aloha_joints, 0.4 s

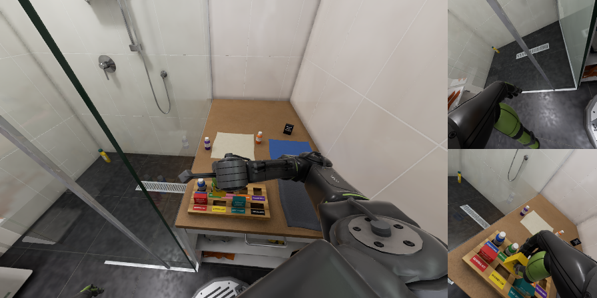R joints 53 43 -62 141 33 -115 93, 381 -159 973, 4 5 -100, 93 -35 2, 15, tips 16 31 124, 21 62 125, 5 60 125, -12 57 122, -28 58 109. L joints -30 42 -3 120 22 -58 26, 280 321 724, -17 1 -98, -99 0 17, 96, tips 15 12 123, 21 -106 124, 4 -106 125, -13 -107 122, -28 -104 102. Torso joints 445. Base. Head -27 42. Camera 95 -38 1421, 66 -34 -67, -45 -89 0
[-0.525, 0.731, -0.045, 2.099, 0.389, -1.007, 0.447, 1.00, 0.015, 0.012, 0.123, 0.021, -0.106, 0.124, 0.004, -0.106, 0.125, -0.013, -0.107, 0.122, -0.028, -0.104, 0.102, 0.934, 0.742, -1.074, 2.453, 0.569, -2.012, 1.629, 0.16, 0.016, 0.031, 0.124, 0.021, 0.062, 0.125, 0.005, 0.060, 0.125, -0.012, 0.057, 0.122, -0.028, 0.058, 0.109, 0.445, 0.000, 0.000, 0.000, -0.471, 0.732]

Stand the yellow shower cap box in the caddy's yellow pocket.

[-0.524, 0.732, -0.045, 2.098, 0.391, -1.007, 0.447, 1.00, 0.015, 0.012, 0.123, 0.021, -0.106, 0.124, 0.004, -0.106, 0.125, -0.013, -0.107, 0.122, -0.028, -0.104, 0.102, 0.987, 0.763, -1.364, 2.390, 0.472, -1.872, 1.810, 0.00, 0.015, 0.041, 0.121, 0.021, 0.056, 0.124, 0.004, 0.058, 0.124, -0.012, 0.055, 0.121, -0.028, 0.058, 0.109, 0.445, 0.000, 0.000, 0.000, -0.474, 0.730]
